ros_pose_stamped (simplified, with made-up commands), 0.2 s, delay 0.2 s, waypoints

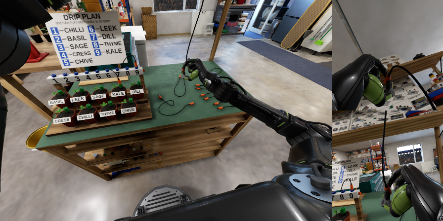R 567 -195 230, 62 67 -40, 74 -35 58, 2, tips 18 34 106, 19 56 108, 7 45 63, -10 43 56, -22 41 51. L 611 -159 669, 86 -51 -1, -1 0 -100, 3, tips 19 -33 107, 19 -56 108, 7 -45 62, -10 -43 56, -22 -42 50. Base. Camera 101 -20 494, 65 -14 -74, -21 -98 0
right_pose: {position: {x: 0.5675, y: -0.1946, z: 0.2299}, orientation: {x: -0.610, y: -0.571, z: -0.548, w: 0.040}}
right_gripper: {position: 0.0017}
right_thumb: {thumb_x: 0.0180, thumb_y: 0.0338, thumb_z: 0.1061}
right_index: {index_x: 0.0192, index_y: 0.0564, index_z: 0.1083}
right_middle: {middle_x: 0.0066, middle_y: 0.0447, middle_z: 0.0629}
right_ring: {ring_x: -0.0100, ring_y: 0.0430, ring_z: 0.0560}
right_little: {little_x: -0.0216, little_y: 0.0415, little_z: 0.0512}
left_pose: {position: {x: 0.6113, y: -0.1587, z: 0.6695}, orientation: {x: -0.352, y: 0.617, z: -0.611, w: 0.350}}
left_gripper: {position: 0.0026}
left_thumb: {thumb_x: 0.0190, thumb_y: -0.0330, thumb_z: 0.1069}
left_index: {index_x: 0.0185, index_y: -0.0560, index_z: 0.1079}
left_middle: {middle_x: 0.0066, middle_y: -0.0453, middle_z: 0.0625}
left_ring: {ring_x: -0.0099, ring_y: -0.0429, ring_z: 0.0558}
left_little: {little_x: -0.0219, little_y: -0.0420, little_z: 0.0504}
base: {forward: 0.0000, left: 0.0000, turn_left: 0.000}

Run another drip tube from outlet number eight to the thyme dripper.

right_pose: {position: {x: 0.5659, y: -0.1922, z: 0.2319}, orientation: {x: -0.610, y: -0.572, z: -0.546, w: 0.040}}
right_gripper: {position: 0.0001}
right_thumb: {thumb_x: 0.0181, thumb_y: 0.0393, thumb_z: 0.1027}
right_index: {index_x: 0.0201, index_y: 0.0481, index_z: 0.1036}
right_middle: {middle_x: 0.0066, middle_y: 0.0447, middle_z: 0.0628}
right_ring: {ring_x: -0.0103, ring_y: 0.0424, ring_z: 0.0561}
right_little: {little_x: -0.0210, little_y: 0.0406, little_z: 0.0520}
left_pose: {position: {x: 0.6078, y: -0.1560, z: 0.6715}, orientation: {x: -0.358, y: 0.615, z: -0.612, w: 0.346}}
left_gripper: {position: 0.0002}
left_thumb: {thumb_x: 0.0180, thumb_y: -0.0391, thumb_z: 0.1039}
left_index: {index_x: 0.0205, index_y: -0.0463, index_z: 0.1013}
left_middle: {middle_x: 0.0067, middle_y: -0.0445, middle_z: 0.0633}
left_ring: {ring_x: -0.0100, ring_y: -0.0431, ring_z: 0.0557}
left_little: {little_x: -0.0215, little_y: -0.0420, little_z: 0.0503}
